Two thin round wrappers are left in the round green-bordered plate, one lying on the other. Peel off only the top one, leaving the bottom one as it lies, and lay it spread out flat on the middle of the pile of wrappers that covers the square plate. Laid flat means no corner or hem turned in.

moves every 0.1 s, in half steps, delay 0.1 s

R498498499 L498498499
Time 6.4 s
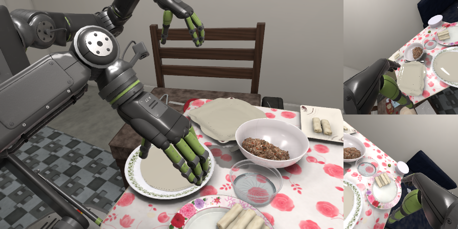C532 R492574334500600500590500456096t515488623i521606624m504606625r487607622l472604602e419540288 L501553443499600500410499543096t515512623i521394624m504394625r487393622l472396602e435546498

Le503508497
Le509520490
L496496499e513528485
Le516530482
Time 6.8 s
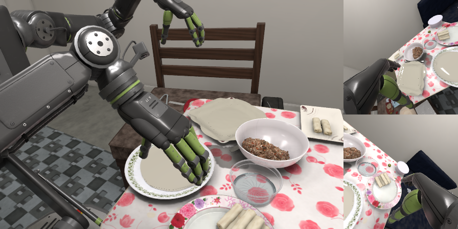C532 R492574334500600500590500456096t515488623i521606624m504606625r487607622l472604602e419540288 L501553443499600500410499543096t515512623i521394624m504394625r487393622l472396602e436548497

Le520536477
Le521538475
Le522536471
hold
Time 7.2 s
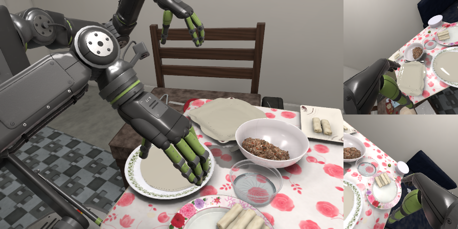C532 R492575334500600500590500456096t515488623i521606624m504606625r487607622l472604602e419540288 L501553443499600500410499543096t515512623i521394624m504394625r487393622l472396602e440555492

hold
hold
hold
hold
R493502508501498498500t500508501i500493501m500492500r500492500l500494503 L499506496500496500500t500492501i500507501m500508500r500508500l500506503
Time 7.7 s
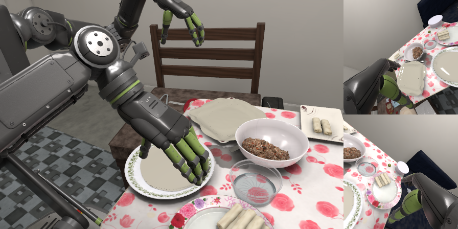C532 R492574334500600500590500456096t515488623i521606624m504606625r487607622l472604602e419540288 L501553443499600500410499543096t515512623i521394624m504394625r487393622l472396602e441558490

R488508519499496497500t500512501i500488501m500488500r500488500l500491505 L501514490500492500500t500489501i500512501m500512500r500512500l500509505e494502505
R480518536499492496500t500513501i500486501m500488500r500488500 L505528478500484500500t500487501i500514501m500512500r500512500e488498511
R475528553499488496500t500512500i500489500m500488500r500488500l501494503 L507542471501476498500t500488500i500511500m500512500r500512500l501506503e490502505
R472532560498486493500t500512500i500489500m500488500r500488500l501491503 L509554465501472498500t500488500i500511500m500512500r500512500l501509503
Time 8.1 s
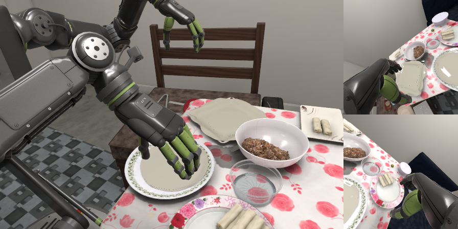C532 R489578340502600500592498460077t515501624i521592626m504594625r488594622l472596607e419542289 L502558440499600500406499535077t515499624i521408626m504406625r488406622l472404607e440557491

R469534564498486493500t500512500i500489500m500488500r500488500l501490502 L511562459500468500500t500488500i500511500m500512500r500512500l501510502
R469534564500486494500t500512500i500489500m500488500r500488500l500488501 L511564457500466500500t500488500i500511500m500512500r500512500l500512501
R469532564500484494500t500511500i500488500m500488500r500488500l499493499 L511564457501468498500t500489500i500512500m500512500r500512500l499507499
R470534562498484493500t500509500i500493500m500489500r500490500l499495498 L511564457499468497500t500491500i500505500m500510500r500510500l499505498
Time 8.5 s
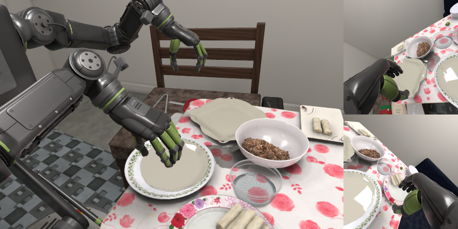C532 R484585354507600499595493471047t515516625i521578626m504578625r488578622l473581611e421547293 L505572432499600500401499511048t515485625i521422626m504422625r488422622l473419611e441559489

R469534564498486493500t500503500i500494500m500495500r500495500l499492499e509528532 L511564457498466499500t500498500i500506500m500505500r500505500l500507499
R469534564498486493500t500503500m500497500r500497500l500495500e510522535 L511564457500466500500t500497500m500503500r500503500l500505500
R469534564498486493500t500500499l500495500e511512533 L513564460501468498500t500497499i500504499r500501500l500504500
R470532562500486494500t501511498i500494499m500496499 L511562459501468498500t501482496i500509498m500506499l500502500
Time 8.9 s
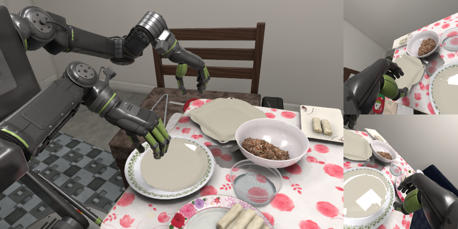C532 R478593368513599498597487482033t515522625i521570626m504570625r488571622l472573609e423552299 L508587422499600500401499486034t515479625i521430626m504430625r488429622l473426609e446568480

R470534562500486494500t500502500i500499500m500499500 L510562457500468500500t500494499i500503499m500502499
R472542556498486493500t500509499i500495499m500497500 L508564450500468500500t501487497i500507499m500504499
R475548551498486493500t499497501i500502500m500501500 L506566443501472498500t499508502i500495501m500497501
R478552543500488494500e488552532 L504560442501478498500m500497501
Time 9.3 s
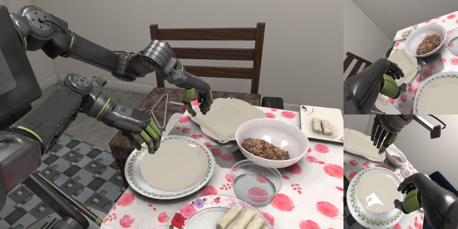C532 R472602381518598499598482492023t515529624i521566625m504567625r488570622l472572609e424555307 L510602412500600500407499463016t516466622i521437624m504434624r488430622l473428609e450578467

R483552534499490496500m500502500e488546525 L500550448500482500500
R486542523e498514518 L498534461500488500500
R492526512501496498500e507494513 L498520479501492498500
R496510505e505492506 L499508491
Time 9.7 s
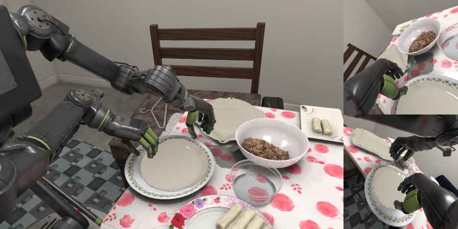C532 R469612388520598500598480498029t515525624i521569625m504569625r488570622l472572609e423562313 L511612403500600500412500452030t515475624i521430625m504430625r488430622l473428609e451585454

hold
R498496499
hold
L498498499
hold
R496496499
L496496499
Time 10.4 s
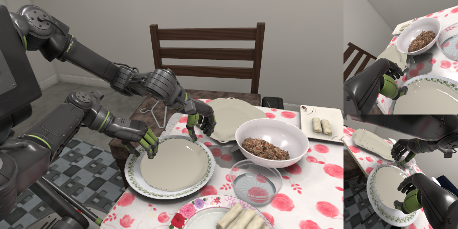C532 R469613389521598500598479499029t515525624i521569625m504569625r488570622l472572609e423561313 L511613402501600500413500451030t515476624i521430625m504430625r488430622l473428609e451586452

hold
R499496497
hold
hold
R497508501 L498506499
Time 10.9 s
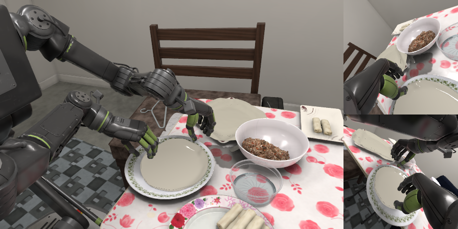C532 R469613388521598500598479499029t515525624i521569625m504569625r488570622l472572609e423561313 L511612402500600500413500451030t515476624i521430625m504430625r488430622l473428609e450586452

R497518501e504498508 L499516502
R497526501e506492508 L499528502
R499528497e506492508 L499532502500500500500
R501524496e504494508 L498526499
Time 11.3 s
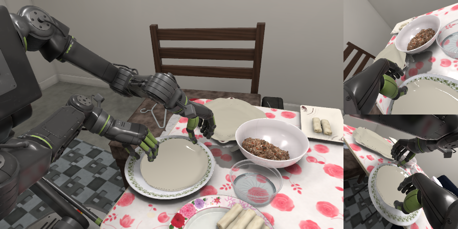C532 R469617389521598500598479499029t515525624i521569625m504569625r488570622l472572609e424561314 L511616402500600500413500451030t515476624i521430625m504430625r488430622l473428609e449587453

R501516496e503496505 L498516499
R501506498 L498506499
hold
hold
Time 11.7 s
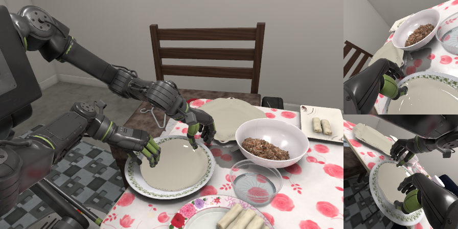C532 R469621388521598500598479499029t515525624i521569625m504569625r488570622l472572609e424560314 L511621402500600500413500451030t515476624i521430625m504430625r488430622l473428609e448588453

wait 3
L498496499
hold
hold
R499498497
R499500497
R501502498
R501502498
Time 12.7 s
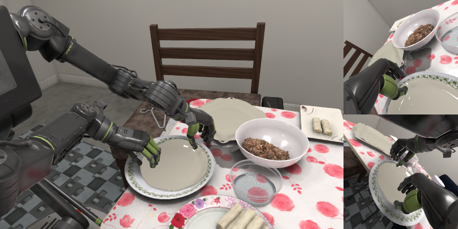C532 R469621388521598500598479499029t515525624i521569625m504569625r488570622l472572609e424560314 L511621402500600500413500451030t515476624i521430625m504430625r488430622l473428609e448588453

hold
R499500497
R499502497
R499502497
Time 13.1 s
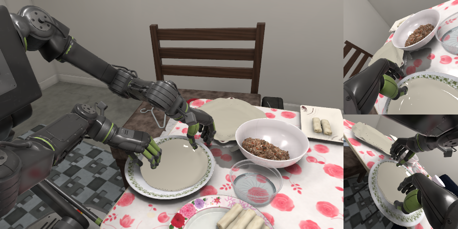C532 R470622388521598500598479499029t515525624i521569625m504569625r488570622l472572609e424560314 L511621402500600500413500451030t515476624i521430625m504430625r488430622l473428609e448588453

R501502498
hold
R499500497e503494503
R499502497e503494503
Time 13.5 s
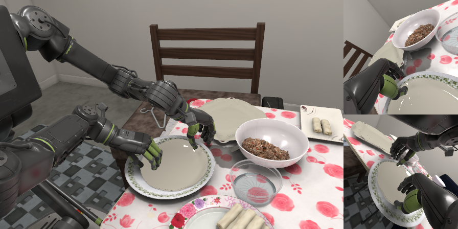C532 R470623388521598500598479499029t515525624i521569625m504569625r488570622l472572609e424560314 L511621402500600500413500451030t515476624i521430625m504430625r488430622l473428609e448588453

R501502498e501498503
R498498499e500500500
Rt501499500
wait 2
Rt500499500
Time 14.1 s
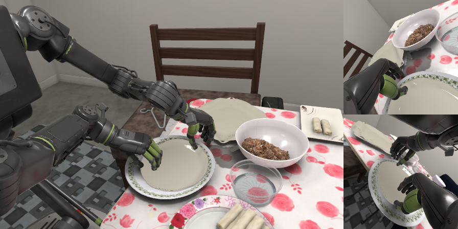C532 R470623388520598500598480499029t515525624i521569625m504569625r488570622l472572609e425559314 L511621402500600500413500451030t515476624i521430625m504430625r488430622l473428609e448588453

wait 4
R498500499
Rt500499501
Rt500498501
hold
hold
L498500499
hold
L498502499
L498502499
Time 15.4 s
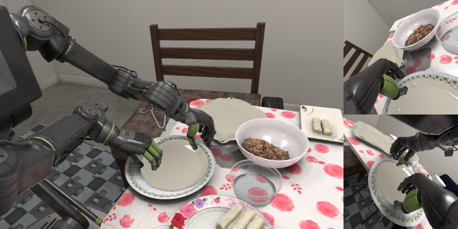C532 R470623388520598500598480499029t515525625i521569625m504569625r488570622l472572609e425559314 L511621402500600500413500451030t515476624i521430625m504430625r488430622l473428609e448588453

Rt501497500 L498502499
hold
L498500499
L498502499
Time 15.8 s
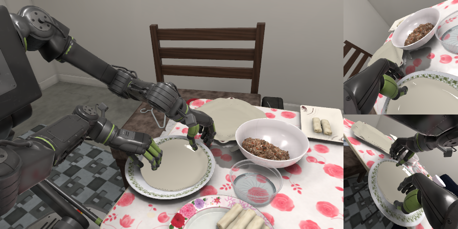C532 R470623388520598500598480499030t515524624i521569625m504569625r488570622l472572609e425559314 L511622402500600500413500451030t515476624i521430625m504430625r488430622l473428609e448588453

R498498499 L498502499
L498502499
R498500499 L498502499
hold
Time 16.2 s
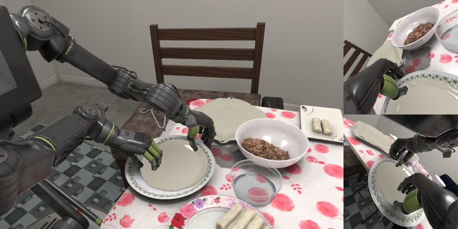C532 R470623388520598500598480499030t516524624i521569625m504569625r488570622l472572609e425559314 L511623402500600500413500451030t515476624i521430625m504430625r488430622l473428609e447589453

Rt500499500 L498500499
L498502499
L498502499
L498498499
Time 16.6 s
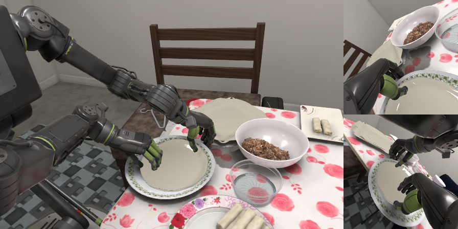C532 R470623388520598500598480499030t515524624i521569625m504569625r488570622l472572609e425559314 L511624402500600500413500451031t514476624i521430625m504430625r488430622l473428609e447589453

Lt501500500
Rt499499501
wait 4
L500496500
Rt500499500 L504496501
L506494502
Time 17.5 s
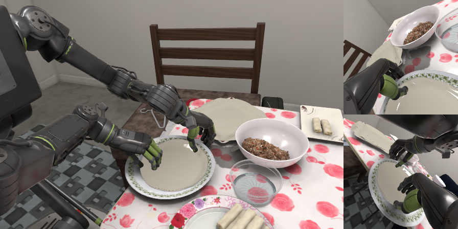C532 R470623388520598500598480499030t515524625i521569625m504569625r488570622l472572609e425559314 L511623402500600500413500451031t515476624i521430625m504430625r488430622l473428609e447589453

L506494502499500502500
L504494501
L504494499
Rt500499500 L504494501
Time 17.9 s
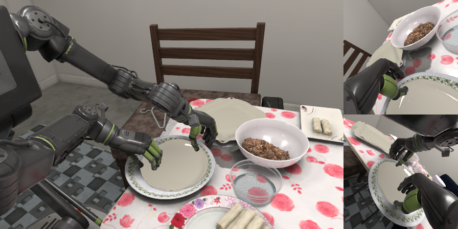C532 R470623388520598500598480499030t515524625i521569625m504569625r488570622l472572609e425559314 L512623403499600500413499451031t515477624i521430625m504430625r488430622l473428609e448588453

L504494501
L504496501
R499498497
Rt500499500
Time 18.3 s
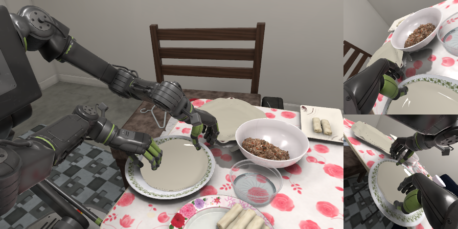C532 R470623388520598500598480499030t515524624i521569625m504569625r488570622l472572609e425559314 L514622403499600500413499451031t515477624i521430625m504430625r488430622l473428609e449588453

R498500499
R498500499 Lt500499500
L496494499
L494490498499500502500
L492492498496500505500
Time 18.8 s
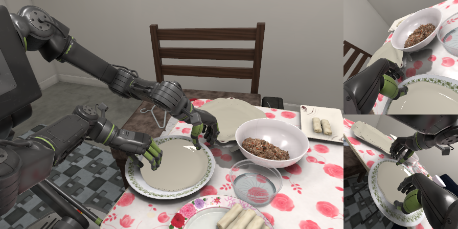C532 R470623388520598500598480499030t515524624i521569625m504569625r488570622l472572609e425559314 L513622403499600500413499451031t515476624i521430625m504430625r488430622l473428609e449588453

L490498497493500508500
L492504498496500507500
L496506499
L498504499
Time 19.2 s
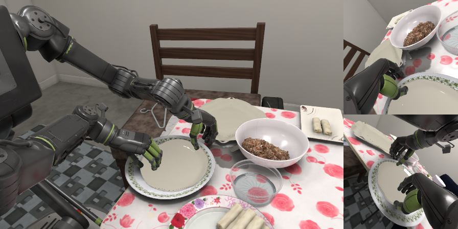C532 R470623388520598500598480499030t515524624i521569625m504569625r488570622l472572609e425559314 L512622403494600496413493451031t515476624i521430625m504430625r488430622l473428609e448588453

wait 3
L498498499
L498500499
hold
L499500497
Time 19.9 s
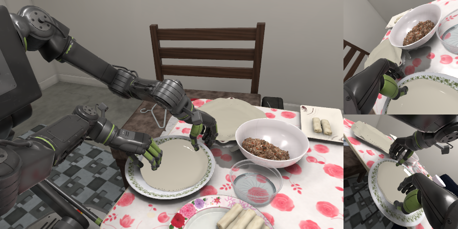C532 R470623388520598500598480499030t515524624i521569625m504569625r488570622l472572609e425559314 L512623403494600496413493451031t515476624i521430625m504430625r488430622l473428609e448588453

L499500497
L498500499
L498498499
hold
Lt500501500
hold
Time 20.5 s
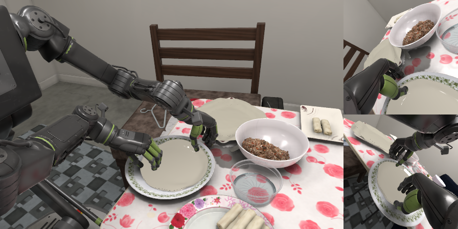C532 R470623387520598500598480499030t515524624i521569625m504569625r488570622l472572609e425559314 L512623402494600496413493451032t515477624i521430625m504430625r488430622l473428609e448588453

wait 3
L500496500t500499500
L504496501
L506494502
L506494502
L506494502
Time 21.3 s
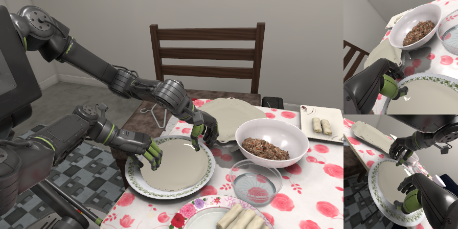C532 R470623387520598500598480499030t515524624i521569625m504569625r488570622l472572609e425559314 L513623403494600496413493451032t515477624i521430625m504430625r488430622l473428609e448588452

L506496502
L504496501
L500496500500500500500
Lt500498500
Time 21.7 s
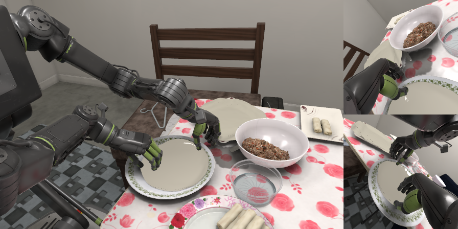C532 R470623387520598500598480499030t515524624i521569625m504569625r488570622l472572609e425559314 L515622403494600496413493451032t515478625i521430625m504430625r488430622l473428609e449588452

Lt500497500
hold
L498494499
L496490499
L489492496504500495500t500498499
Rt500498500 L481498494507500490500t500500499
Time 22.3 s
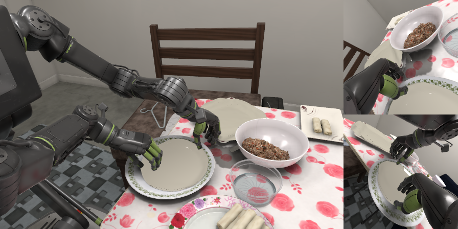C532 R470623387520598500598480499030t515524624i521569625m504569625r488570622l472572609e425559314 L514622403494600496413493451030t515475625i521430625m504430625r488430622l473428609e449587452

L483502495505500491500t500501500
Rt500498501 L492506498
L498504499
R498500499 Lt500501500
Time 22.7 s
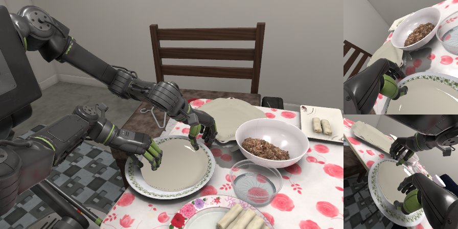C532 R470623387520598500598480499030t515524624i521569625m504569625r488570622l472572609e425559314 L512622403499600500413499451030t515476624i521430625m504430625r488430622l473428609e448589453

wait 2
R498500499t500498500
L498498499
L498500499
hold
L498500499
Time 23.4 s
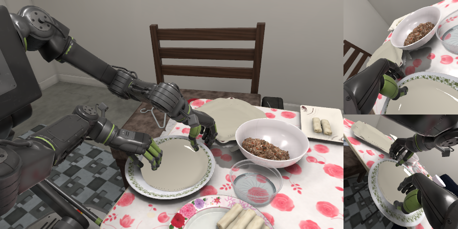C532 R470623387520598500598480499030t515524625i521569625m504569625r488570622l472572609e425559314 L512623403499600500413499451031t515477624i521430625m504430625r488430622l473428609e448589453

L498502499
hold
L498496499
Lt500499500
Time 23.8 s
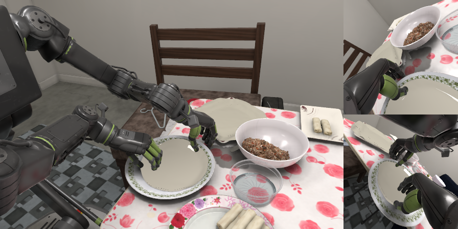C532 R470623387520598500598480499030t515524624i521569625m504569625r488570622l472572609e425559314 L512623403499600499413499451032t515477624i521430625m504430625r488430622l473428609e447589453

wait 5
L502498501
L506498502
L506496502
L504496501t501498500
